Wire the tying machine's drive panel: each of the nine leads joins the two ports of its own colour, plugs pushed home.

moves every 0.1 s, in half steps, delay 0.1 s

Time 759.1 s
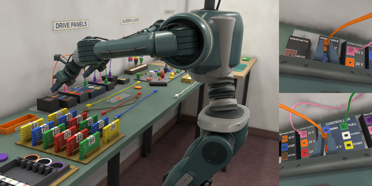C516 R435595641437572530542499591011e531535663 L403602603436571531542499591011e460545517

L499516498
L499518498
L500520500
L500526500498498496500
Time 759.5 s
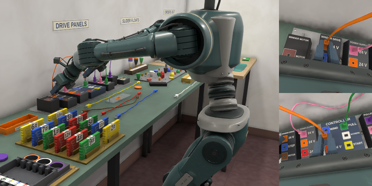C516 R435595641437572530542499591011e531535663 L402606602436570531542499591011e461547518

L501534502497500495500
R498502501 L501538502497500495500e506510513
L500544500
L500544500497500493500
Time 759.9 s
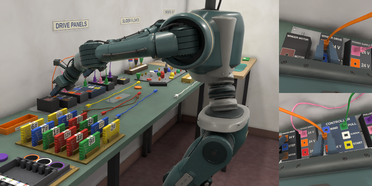C516 R436595641437571530542499591011e531535663 L402608602436570530542499591011e461548519

hold
hold
L500542500
L502524499497502495500
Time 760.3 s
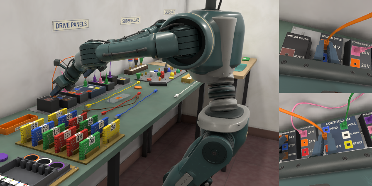C516 R436595641437571530542499591011e531535663 L402608602435570530541499591011e461548519

L502508499499502498500
L503504501
hold
hold
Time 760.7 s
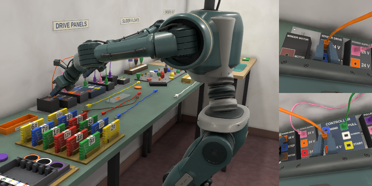C516 R435595641437572530542499591011e531535663 L402608602436570531542499591011e461548518

hold
L503504501499500498517
hold
L500500500
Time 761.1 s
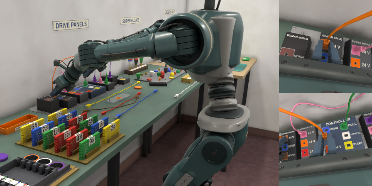C516 R435595641437572530542499591011e531535663 L402608602436571530542499591021e461548518

hold
L500498500
L507490497
L520478490
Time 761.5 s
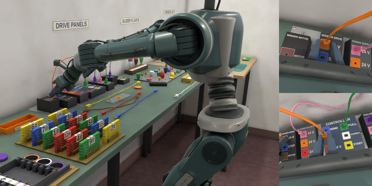C516 R435595641437572530542499591011e531535663 L403608602436571530542499591028e461547518

L536458483
R499500498 L550440476e487462460
R497500493 L561430471e488454452
R490502483 L564426467e492460455
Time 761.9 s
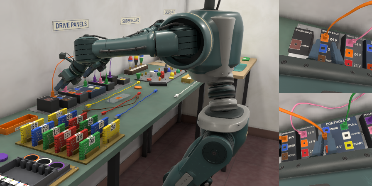C516 R435595641437572530542499591011e531535663 L412597598436571530542499591028e459542511

R479504466 L566426466e495462458
R472506451 L564426467e497456461
R467508440 L559430461
R463508438 L548436448
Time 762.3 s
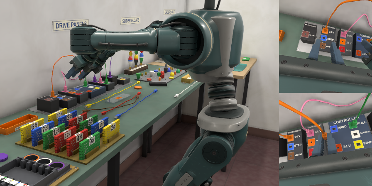C516 R430597633437572530542499591011e526536657 L426581591436571531542499591028e458533501

R466510443e464508448 L529446431
R473516453e471508454 L512460414
R483522470 L502472408
R490524485 L498480412
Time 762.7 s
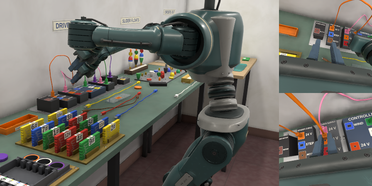C516 R423599621437572530542499591011e518539646 L432571575436571531542499591028e459527487

R497522495 L497486433
R500514500 L497492457
L498498481
hold
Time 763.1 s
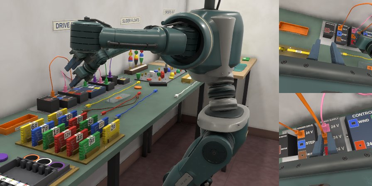C516 R423603620437572530542499591011e517541644 L431568562436571531542499591028e464527471

R500500500 L500500500
hold
R500502500
R500506500
R500510500
R499514498503500501500
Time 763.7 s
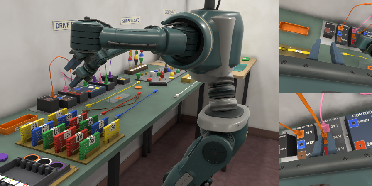C516 R422604620437572530542499591011e517542643 L431568562436571530542499591028e465527471

R499516498
R500518500500500500500
R499518503
R501526502498500496500
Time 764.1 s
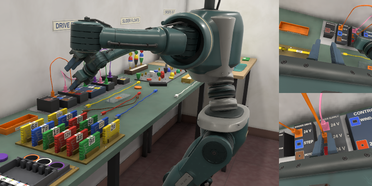C516 R422607620437571530542499591011e516544642 L431568562436571530542499591028e465527471

R500536500
R500540500497500495500
R501544502497500493500
R501546502e497512490
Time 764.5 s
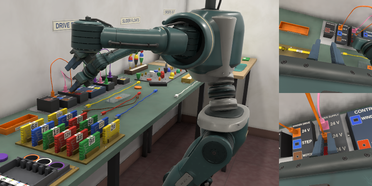C516 R422609620436571531542499591011e516546641 L432568562436570531542499591028e465527471

hold
hold
R501542502
R500526500497500493500
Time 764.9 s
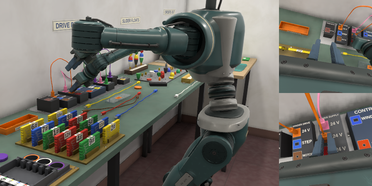C516 R422609620436570531542499591011e516545641 L432568561436570531542499591028e465527471

R500508500498500496500
R502504499
hold
hold
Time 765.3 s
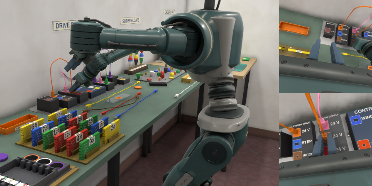C516 R422609620436571531542498591011e516545642 L431568562436571530542499591028e464527471

hold
R500504500499500498517 L503504501496502500506
R502502499 L510506502492506497500
R509492496 L518512505487510495500
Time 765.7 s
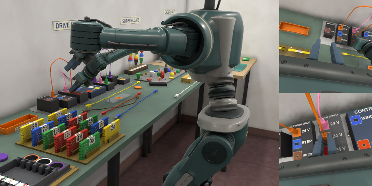C516 R422609620437571531542498591014e516545642 L432568562436571530543500590028e464527471

R520476490 L528516507479516492500
R536458483 L535520508473520491500
R552442475e514460533 L539522508468524489500e489480532
R562432472e517450536 L541524507467524487500
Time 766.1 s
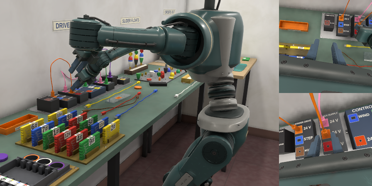C516 R427605618437571530542499591028e518542645 L437572563443578526553510584034e463525475

R568430474502498499506e518454533 L541524507467524487500
R572440488503494492500e521456534 L539522508468526489500
R576454506506490484500 L539522508468526489500
R581476530509482473500 L538522506467524487500
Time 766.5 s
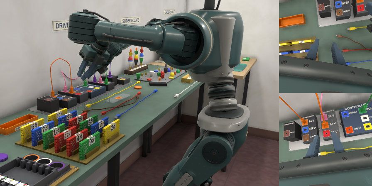C516 R441590613438572530540497592034e522532653 L446577565455588515569524568034e461522483

R582492551512474465500 L537522507465524488500
R584502564514470460500e560466556 L537522509466524490500
R586510568515468457500e558468547 L539522508468524489500
R586514568517468456500e555474540 L538520506467524487500
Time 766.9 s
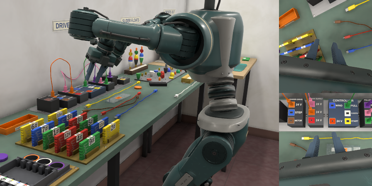C516 R459587622451583526521482596034e533525664 L454582566464593499582532547034e459520495

R584516568518468454500 L537520507467526487500
R584518568518468454500 L537522509468526489500
R584518568516468455500 L538522506468524489500
R582516569516468455500 L538520506468524489500
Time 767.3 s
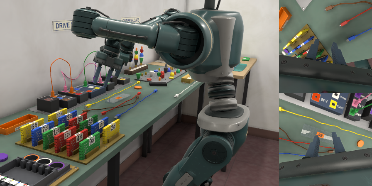C516 R477590637473592528489468594034e544521672 L462586568471594482592533522034e458521508

R581516568516468455500e537490518 L537520507468524489500
R581516568516468455500e534488515 L537522509467524487500e515502568
R581516568517468456500e533494513 L539522508467524487500e521490572
R581516568517466456500e530498512 L537520507468526489500e526488572
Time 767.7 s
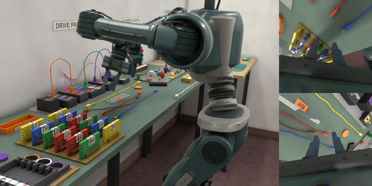C516 R495593652497594535456467584034e553519676 L471591569474590464596526497034e461522522

R581516568516466455500e529500510 L534522506468524489500e527492571
R579516568517468456500e527502509 L529528506471522490500e528506564
R578518565517470456500e524504508 L525536506473520491500e524526555
R566530555516472459500 L520546504478518491500e522538547
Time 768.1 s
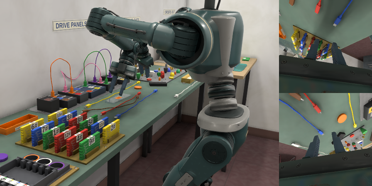C516 R513597666517586548428478565034e560519679 L478596571474581448596515474034e467521537

R549544543514474464500 L512554501481516493500
R533558526510478471500e482536500 L507552501484514494500
R519562516509482478500e474544497 L505544502487510495500
R511552508507488483500 L504532500492506497500
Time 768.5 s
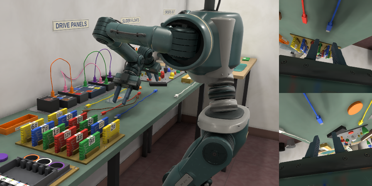C516 R525606676528575560412494548034e560524680 L481607571471574439592504461034e471530546

R504534505504492489500 L502520499495504498500
R501514502 L500508500
hold
hold
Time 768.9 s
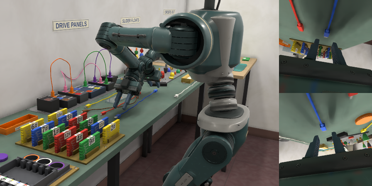C516 R527614677530570565409501542034e556529679 L482612571470571436591500458034e473534549

R504510503500498500489 L497510495502498499489
R505520506497498499500e509516505 L493522490501494497500
R505528506497498499500e513528505 L493532490499494498500e497514493
R504530505e509524505 L495534494500496500500e501524497
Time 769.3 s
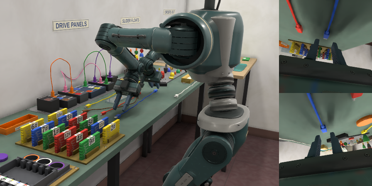C516 R527616678530570564409501541023e557531679 L481614570472572436592500460034e472535548

R504524505 L498528496
R501516502 L498518496
R500510500 L501510497
hold
